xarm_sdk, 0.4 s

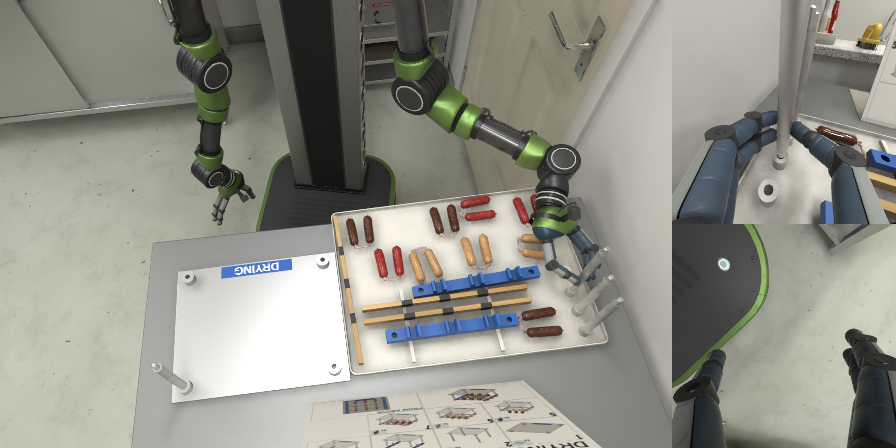R 146 -272 413, 14 -10 -99, 81 -57 17, 126, tips 0 -75 146, 12 74 147, -12 74 147. L 480 640 860, 83 49 -26, 51 -86 0, 10, tips 0 14 145, 12 -13 146, -12 -13 147. Base. Camera 959 277 1820, -49 -13 -87, -15 99 -6
right.set_servo_cartesian([146.1, -272.0, 412.6, 170.2, -0.1, 54.9])
right.set_gripper_position(850)
right.move_thumb(0.0, -74.9, 145.6)
right.move_index(11.5, 73.7, 146.7)
right.move_middle(-11.5, 73.7, 146.7)
left.set_servo_cartesian([480.4, 639.8, 860.2, 179.2, -74.7, 31.4])
left.set_gripper_position(68)
left.move_thumb(0.0, 14.0, 144.8)
left.move_index(11.5, -13.0, 146.2)
left.move_middle(-11.5, -13.4, 146.8)
base.move(0.0, 0.0, 0.0)

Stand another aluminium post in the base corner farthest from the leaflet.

right.set_servo_cartesian([146.1, -272.0, 412.6, 170.2, -0.2, 54.9])
right.move_thumb(0.0, -74.8, 145.6)
right.move_index(11.5, 73.6, 146.8)
right.move_middle(-11.5, 73.6, 146.8)
left.set_servo_cartesian([480.2, 640.2, 871.3, 179.1, -74.8, 31.4])
left.set_gripper_position(0)
left.move_thumb(0.0, 2.1, 139.6)
left.move_index(11.5, -3.6, 142.5)
left.move_middle(-11.5, -2.1, 142.5)
base.move(-0.1, -0.1, 0.0)
